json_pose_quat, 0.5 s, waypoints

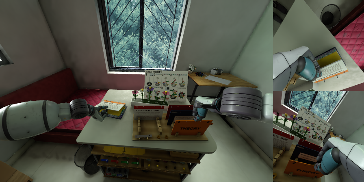R 598 -332 186, 11 -3 -99, 95 -28 11, 3, tips 21 41 153, 24 74 155, 9 54 93. L 777 236 76, 92 -31 -22, 27 13 95, 0, tips 22 -49 153, 25 -67 155, 9 -55 78. Base. Head 0 32. Camera 243 0 573, 85 0 -53, 0 -100 0
{"right": {"position": [0.598, -0.332, 0.186], "rotation": [0.043, 0.799, 0.598, 0.034], "gripper": 0.003, "thumb": [0.021, 0.041, 0.153], "index": [0.024, 0.074, 0.155], "middle": [0.009, 0.054, 0.093]}, "left": {"position": [0.777, 0.236, 0.076], "rotation": [0.542, 0.583, 0.521, 0.310], "gripper": 0.000, "thumb": [0.022, -0.049, 0.153], "index": [0.025, -0.067, 0.155], "middle": [0.009, -0.055, 0.078]}, "base": [0.000, 0.000, 0.000], "head": [-0.001, 0.559]}

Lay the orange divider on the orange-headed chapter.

{"right": {"position": [0.597, -0.332, 0.180], "rotation": [0.043, 0.799, 0.598, 0.033], "gripper": 0.002, "index": [0.024, 0.075, 0.155]}, "left": {"position": [0.777, 0.236, 0.073], "rotation": [0.542, 0.582, 0.520, 0.310], "thumb": [0.027, -0.070, 0.145], "index": [0.029, -0.048, 0.146]}, "head": [-0.002, 0.562]}
